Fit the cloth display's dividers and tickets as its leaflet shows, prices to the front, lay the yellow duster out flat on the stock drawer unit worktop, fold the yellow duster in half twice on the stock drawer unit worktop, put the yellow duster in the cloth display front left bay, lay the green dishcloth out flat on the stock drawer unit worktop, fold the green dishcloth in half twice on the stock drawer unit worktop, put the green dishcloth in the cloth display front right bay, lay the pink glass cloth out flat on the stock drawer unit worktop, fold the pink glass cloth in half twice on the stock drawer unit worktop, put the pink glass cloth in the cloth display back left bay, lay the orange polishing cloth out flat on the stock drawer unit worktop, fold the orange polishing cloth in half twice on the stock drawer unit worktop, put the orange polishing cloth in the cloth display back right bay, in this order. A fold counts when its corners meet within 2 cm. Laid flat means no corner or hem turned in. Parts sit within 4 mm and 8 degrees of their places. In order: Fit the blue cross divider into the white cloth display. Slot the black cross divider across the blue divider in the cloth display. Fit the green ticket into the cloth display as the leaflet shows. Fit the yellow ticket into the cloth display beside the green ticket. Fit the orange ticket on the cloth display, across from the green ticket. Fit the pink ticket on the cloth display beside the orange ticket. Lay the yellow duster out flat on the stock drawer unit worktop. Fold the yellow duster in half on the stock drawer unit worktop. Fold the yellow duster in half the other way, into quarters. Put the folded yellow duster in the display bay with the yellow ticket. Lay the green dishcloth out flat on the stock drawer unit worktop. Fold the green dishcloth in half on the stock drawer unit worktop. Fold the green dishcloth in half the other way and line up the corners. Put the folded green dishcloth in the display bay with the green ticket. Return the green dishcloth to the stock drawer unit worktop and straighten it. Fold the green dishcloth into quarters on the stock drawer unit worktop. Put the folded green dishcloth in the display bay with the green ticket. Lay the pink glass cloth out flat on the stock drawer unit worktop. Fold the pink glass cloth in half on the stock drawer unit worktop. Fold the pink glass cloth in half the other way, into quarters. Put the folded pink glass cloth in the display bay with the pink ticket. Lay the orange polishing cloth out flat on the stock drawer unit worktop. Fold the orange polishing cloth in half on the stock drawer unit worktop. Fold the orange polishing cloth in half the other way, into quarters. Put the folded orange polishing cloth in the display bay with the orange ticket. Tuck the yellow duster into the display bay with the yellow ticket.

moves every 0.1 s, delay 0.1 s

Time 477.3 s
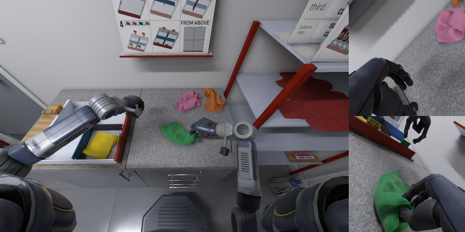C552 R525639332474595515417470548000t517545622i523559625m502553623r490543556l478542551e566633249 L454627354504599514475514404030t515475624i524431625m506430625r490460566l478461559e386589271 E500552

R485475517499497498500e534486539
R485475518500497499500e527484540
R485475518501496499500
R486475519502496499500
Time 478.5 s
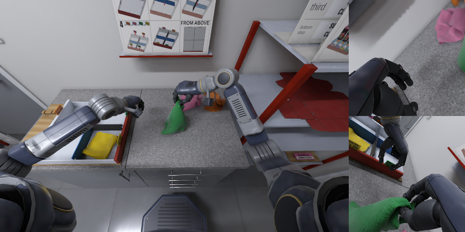C552 R504607357478597513407475529000t517545622i523559625m502553623r490543556l478542551e579606297 L454627354504599514475514404030t515475624i524431625m506430625r490460566l478461559e386589271 E500552

R485477518503495498500
R485478519503494498500
R485479520504494499500
R486479521504494499500
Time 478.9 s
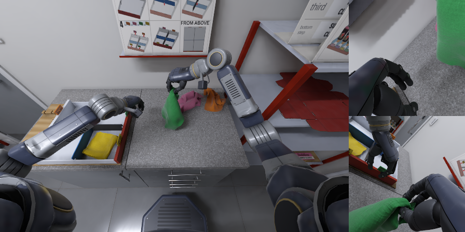C552 R497597366480597515405477520000t517545622i522559625m502553623r490543556l478542551e573594307 L454627354504599514475514404030t515475624i524431625m506430625r490460566l478461559e386589271 E500552

R486479521503493498500
R486479520503493498500
R489483515503495499500
R493489510503497499500i498481492
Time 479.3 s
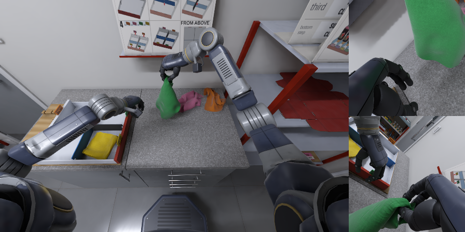C552 R491589376481597517403479509000t517545622i522559625m502553623r490543556l478542551e565582314 L455627354504599514475514404030t515475624i524431625m506430625r490460566l478461559e386589271 E500552

R498494504
hold
Rt502528484
hold
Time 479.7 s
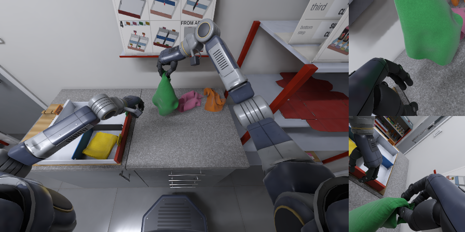C552 R490587378481596519402480507000t519545622i526558625m502552622r490543556l478542551e563580315 L455627354504599514475514404030t515475624i524431625m506430625r490460566l478461559e386589271 E500552

hold
hold
hold
hold
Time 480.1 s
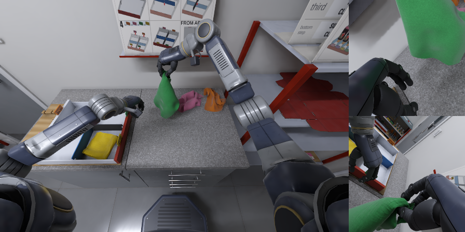C552 R490587378481596519402480507000t519546622i526558625m502552622r490543556l478542551e563580315 L455627354504599514475514404030t515475624i524431625m506430625r490460566l478461559e386589271 E500552

hold
hold
hold
hold
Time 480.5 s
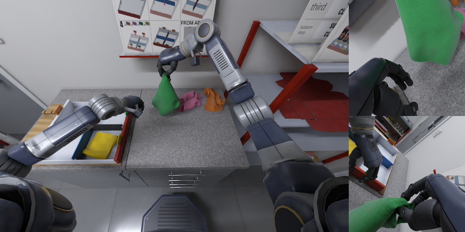C552 R490587378481596519402480507000t519546622i526558625m502552622r490543556l478542551e563580315 L455627354504599514475514404030t515475624i524431625m506430625r490460566l478461559e386589271 E500552

hold
hold
hold
hold
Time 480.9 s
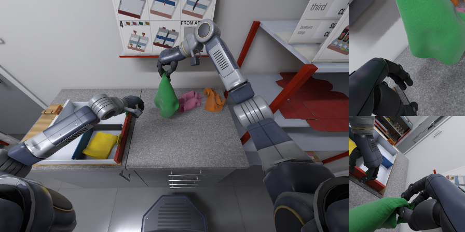C552 R490587378481596519402480507000t519546622i526558625m502552622r490543556l478542551e563580315 L455627354504599514475514404030t515475624i524431625m506430625r490460566l478461559e386589271 E500552

hold
hold
hold
hold
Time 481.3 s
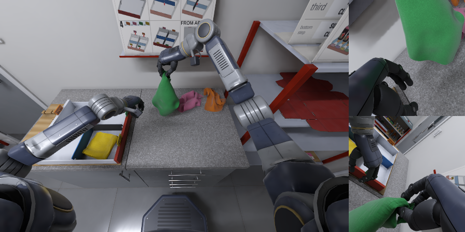C552 R490587378481596519402480507000t519546622i526558625m502552622r490543556l478542551e563580315 L455627354504599514475514404030t515475624i524431625m506430625r490460566l478461559e386589271 E500552

hold
hold
hold
hold
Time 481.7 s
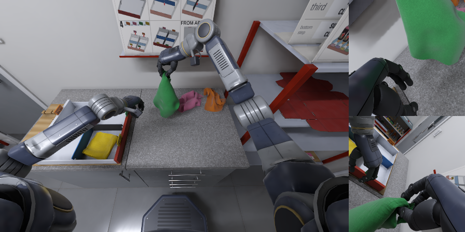C552 R490587378481596519402480507000t519546622i526558625m502552622r490543556l478542551e563580315 L455627354504599514475514404030t515475624i524431625m506430625r490460566l478461559e386589271 E500552

hold
hold
hold
hold
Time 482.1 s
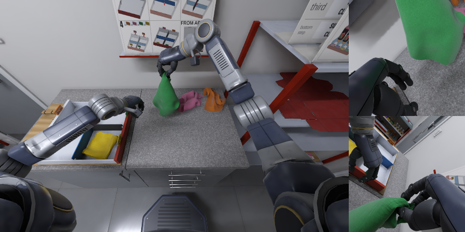C552 R490587378481596519402480507000t519546622i526558625m502552622r490543556l478542551e563580315 L455627354504599514475514404030t515475624i524431625m506430625r490460566l478461559e386589271 E500552

hold
hold
hold
hold
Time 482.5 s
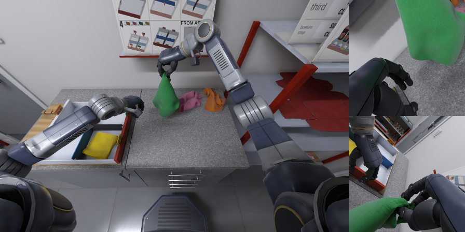C552 R490587378481596519402480507000t519546622i526558625m502552622r490543556l478542551e563580315 L455627354504599514475514404030t515475624i524431625m506430625r490460566l478461559e386589271 E500552

hold
hold
hold
hold
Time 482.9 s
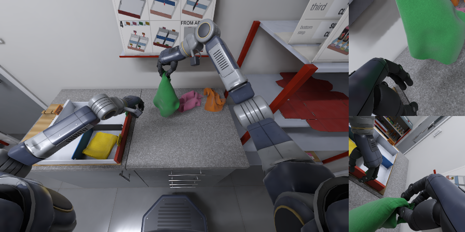C552 R490587378481596519402480507000t519546622i526558625m502552622r490543556l478542551e563580315 L455627354504599514475514404030t515475624i524431625m506430625r490460566l478461559e386589271 E500552

hold
hold
hold
hold
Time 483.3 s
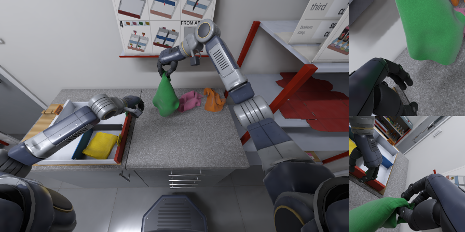C552 R490587378481596519402480507000t519546622i526558625m502552622r490543556l478542551e563580315 L455627354504599514475514404030t515475624i524431625m506430625r490460566l478461559e386589271 E500552

hold
hold
hold
hold
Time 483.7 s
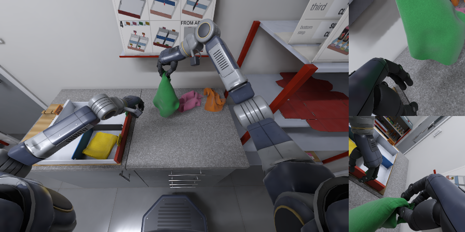C552 R490587378481596519402480507000t519546622i526558625m502552622r490543556l478542551e563580315 L455627354504599514475514404030t515475624i524431625m506430625r490460566l478461559e386589271 E500552

hold
hold
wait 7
R500506499501499500500
R499514500502499500500e502507498
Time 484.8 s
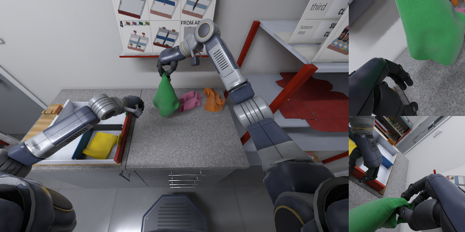C552 R490587378481596519402480507000t519546622i526558625m502552622r490543556l478542551e563581314 L455627354504599514475514404030t515475624i524431625m506430625r490460566l478461559e386589271 E500552

R498523500503499500500e503512496
R499528500504499500500
R500529499504499500500
R500529495503499500500
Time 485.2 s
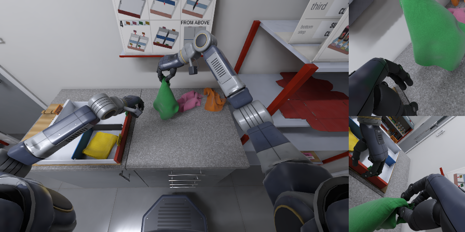C552 R489598378481595523402479504000t519546622i526558625m502552622r490543556l478542551e565588312 L455626354504599514475514404030t515475624i524431625m506430625r490460566l478461559e386589271 E500552

R501527489503500500500
R502525484503501500500
R502524481
R502524481502500500500
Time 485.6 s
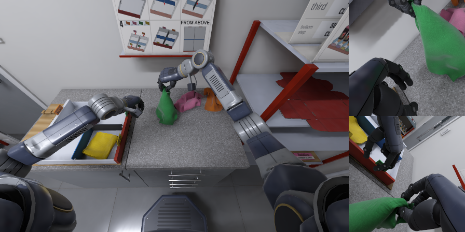C552 R489610374481594527402479504000t519546622i526558625m502552622r490543556l478542551e568598306 L455626354504599513475514404030t515475624i524431625m506430625r490460566l478461559e386589271 E500552

R502524482503500500500
R502524481502500500500
R502524480502500500500e508519481
R502523479
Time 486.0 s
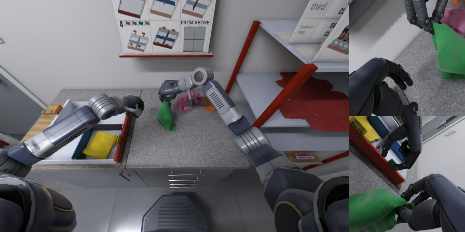C552 R489620366481593530402479503000t519546622i526558625m502552622r490543556l478542551e571608297 L455626354504599513475514404030t515475624i524431625m506430625r490460566l478461559e386589271 E500552

R503521477501500501500
R504519475501500501500
R504517474501501501500
R503517474501501501500
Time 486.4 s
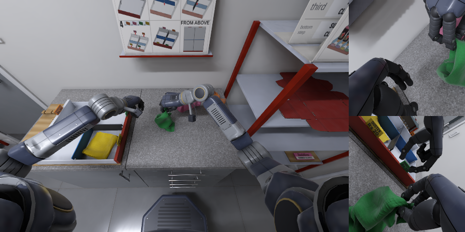C552 R491630356480593532402478503000t519546622i526558625m502552622r490543556l478542551e573617286 L455627354504599513475514404030t515475624i524431625m506430625r490460566l478461559e386589271 E500552

R503517474501500501500
R503517474501500501500
R504517475501500501500
R505517474
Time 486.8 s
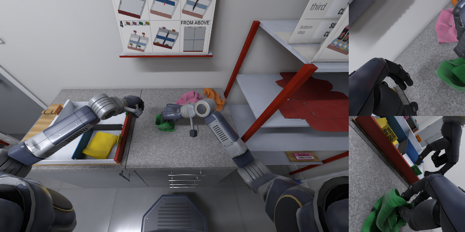C552 R492637345479592534403476503000t519546622i526558625m502552622r490543556l478542551e572626272 L455626354504599513475514404030t515475624i524431625m506430625r490460566l478461559e386589271 E500552

R505514473
R505511471
R505510470
R505510471
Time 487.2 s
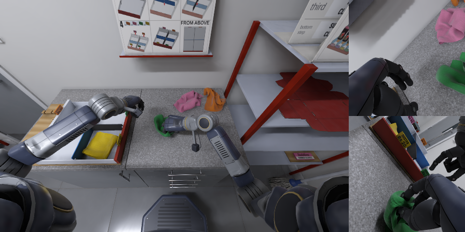C552 R494643334478591535403476503000t519546622i526558625m502552622r490543556l478542551e568632256 L454626354504599513475514404030t515475624i524431625m506430625r490460566l478461559e386589271 E500552

R504508478
R502505485
R501502492500500500500
hold
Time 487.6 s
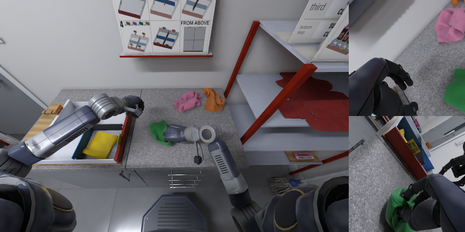C552 R495646326478591535403476503000t519546622i526558625m502552622r490543556l478542551e561634245 L455626354504599514475514404030t515475624i524431625m506430625r490460566l478461559e386589271 E500552

R502500499
hold
hold
R502504498498499500500
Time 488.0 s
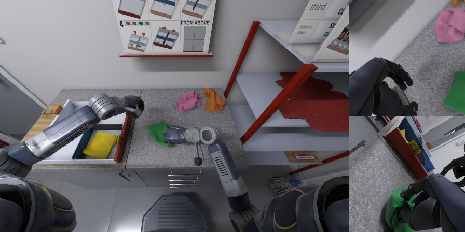C552 R495647325478591534403476503000t519546622i526558625m502552622r490543556l478542551e561634245 L455627354504599514475514404030t515475624i524431625m506430625r490460566l478461559e386589271 E500552

R504509497496499500500
R506511498495499500500
R505510497495499500500m503489494
R503505498496499500500t500518491i495487495m503493496r500499502l500500501
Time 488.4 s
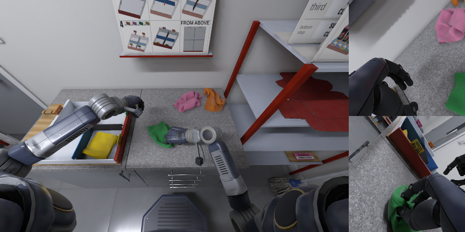C552 R497651325478593529403476503000t519546622i526558625m503552622r490543556l478542551e561634246 L455627354504599514475514404030t515475624i524431625m506430625r490460566l478461559e386589271 E500552

Rt497502499i497496498m502501500r500499504l500499503
R501499499t495481503i499510500m500516502r500497507l500499505
Rt495472503i499516500m500522502r500498507l500499504
Rt496471501i499518500m500524501r500499505
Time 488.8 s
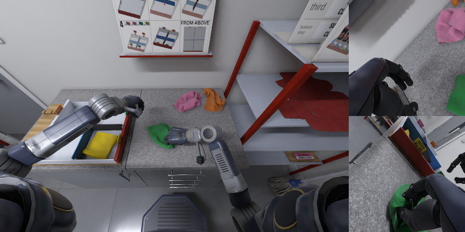C552 R497651324478594526403476503002t518541623i524561625m506556624r490541560l478541554e562634247 L455627354504599514475514404030t515475624i524431625m506430625r490460566l478461559e386589271 E500552

Rt499487500i499509500m500511500r500500502l500500502
Rt500498500i500501500m500502500r500500502
R501498499m500497500l500500502
R501493499499500501500l501499502
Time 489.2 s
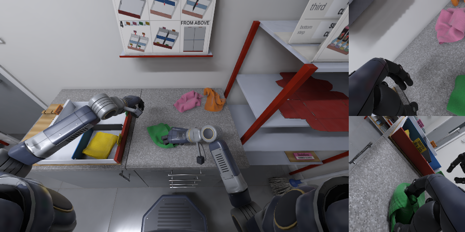C552 R497651324478594526403476503044t515518624i523576625m506576625r490540566l478540557e562634247 L455627354504599514475514404030t515475624i524431625m506430625r490460566l478461559e386589271 E500552

R502487499498501501500
R504480500496502500500e516496517
R506476500494503500500t500501500
R510477501494505501500t501506499i500497500m500498500r500500499
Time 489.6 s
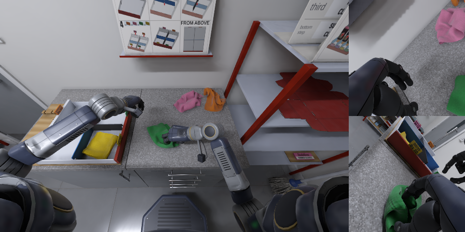C552 R498645324478595522403476506041t515519625i524575625m506575625r490540566l479539559e567632253 L455627354504599514475514404030t515475624i524431625m506430625r490460566l478461559e386589271 E500552

R514480502494508502500t501512498i500495499m500495499r500500497l500500498
R519482502493511502500t501518496i499491498m500492498
R522484502493512502500t500498500i500501500m500501500r500500501l500500501
R522485503493512502500t499491502i500503501m500502502
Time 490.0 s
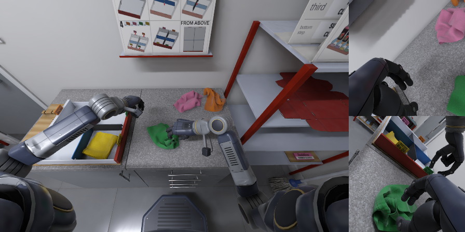C552 R505636325478596516406475522021t516533622i523568624m506569624r490540564l479539558e569632254 L455627354504599514475514404030t515475624i524431625m506430625r490460566l478461559e386589271 E500552

R521486503493512501500t499489502i501504501
R517489502495510501500m500500501
R512492502497507501500t500499500
hold
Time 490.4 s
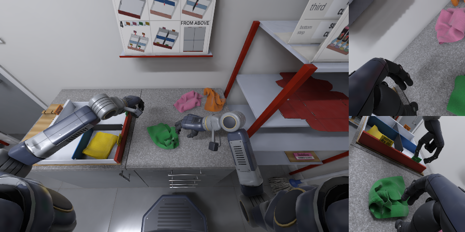C552 R513631327478597511411475539035t515522624i524572625m506572626r490540566l479539560e570631255 L454627354504599514475514404030t515475624i524431625m506430625r490460566l478461559e386589271 E500552

R502499499499501500500
hold
hold
hold
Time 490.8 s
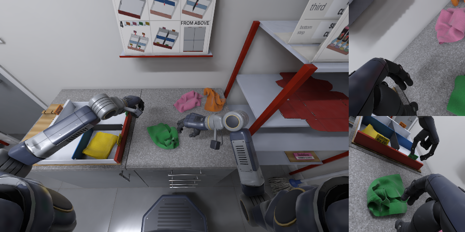C552 R514631327478597510412476541035t515522624i524572625m506572626r490540566l479539560e570631255 L454627354504599514475514404030t515475624i524431625m506430625r490460566l478461559e386589271 E500552

hold
R498500499500503499500i500499500 L503500499500502500500
R495501499500507499500i500501500m500499499 L505500499500505500500
R492502498499510499500t501505500i500498500m500497499r500500499l500500499 L506500500499507501500t500495500i500502500m500502500r500500499
R490502498498513498500t500502500m500498500r499500500l500499500 L507501500499508501500t500499500i500501500r500500501
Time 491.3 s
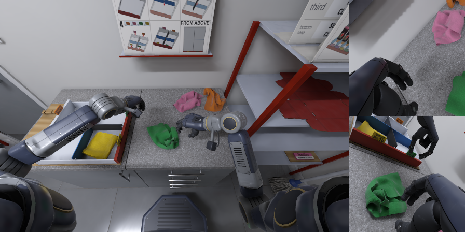C552 R512631327480597511415477547035t515522624i524572625m506571625r490540566l479539560e569632254 L456627354504599513470514405030t515475624i524431625m506430625r490460566l478461559e386588271 E500552

R489502499498514498500t501506499i499497500m500497500r500500499l500500499 L508501499500509500500t500495499i500502500m500503500r500500499
R490502499499514498500t500499500i500499500m500499500r500500501l500500501 L508501499499509500500t500501500i500499500m500499500r500500501
R490502499499514498500t500499500 L508501499499509500500t500502500i500500501m500500501
R490502498498514498500 L509501499499510500500i500499500m500500501
